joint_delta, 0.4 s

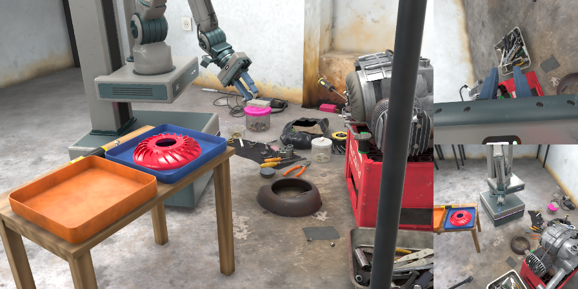R joints 46 29 16 138 14 -38 65, 486 -276 507, 63 -46 -63, -61 21 -76, 23. Torso joints 107. Base. Camera 746 -1589 952, -25 87 -42, 97 25 -6

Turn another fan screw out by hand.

R564724634503268195728500 B500500500
